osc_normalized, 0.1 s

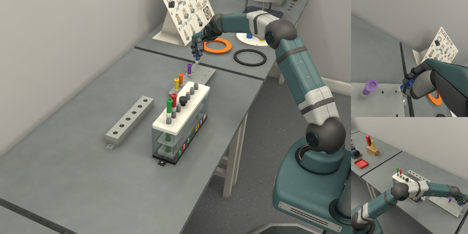R 687 -382 86, 5 -3 -100, 84 -53 6, 6, tips 17 34 124, 24 54 125, 6 57 126. Base. Camera 24 1015 938, 38 -69 -62, -87 -49 2

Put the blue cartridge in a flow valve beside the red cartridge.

[-0.030, 0.086, 0.093, 0.000, -0.001, 0.018, 1.00, 0.000, 0.000, 0.000, 0.000, 0.000, 0.000, 0.000, 0.000, 0.000, 0.000, 0.000, 0.000]
